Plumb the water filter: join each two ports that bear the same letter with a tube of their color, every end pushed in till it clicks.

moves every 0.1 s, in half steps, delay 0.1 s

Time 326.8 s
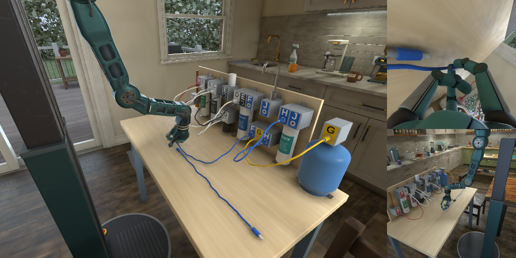C528 R473634473464572559462431561022t500529607i512507652m487507652e433556420

R544418450501538498500
R547420448501540498500
R549422449500540500500
R548424451502540501500
R551428454502540501500
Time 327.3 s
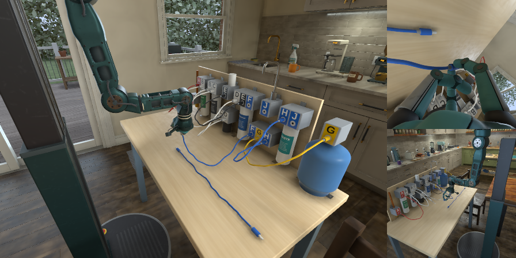C528 R486613460487572568484431570022t500529607i512507652m487507652e427558414

R554436458500540500500
R560442462501540498500
R562448467501540498500
R569456473500540500500
R572462478500540500500
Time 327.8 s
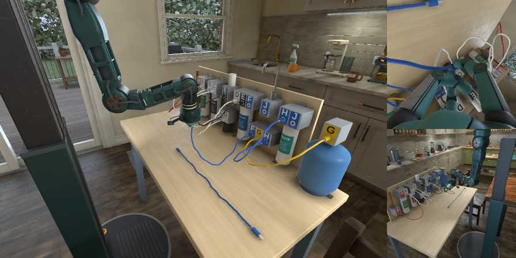C528 R502599451513572568510430571022t500529607i512507652m487507652e432557414

R577466483500540500500
R579468490500540500500
R582468497498540499500
R582468503498540499500
R584466510498540501500
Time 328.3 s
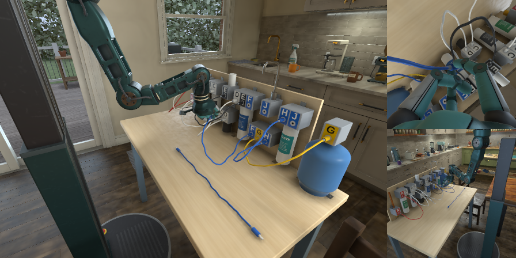C528 R523590448536572559534431564022t500529607i512507652m487507652e445554416

R587464516499540502500
R591462524499540504500
R590464528499540504500
R584466526499538504500
R573470523499534504500
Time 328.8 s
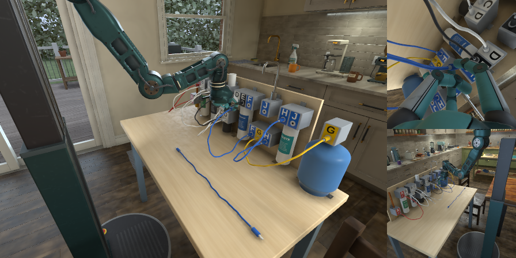C528 R546581453552574543556433548022t500529607i512507652m487507652e464544423

R557474519499526502500
R540480513499518502500
R523490506500510500500
R512494503500504500500
hold
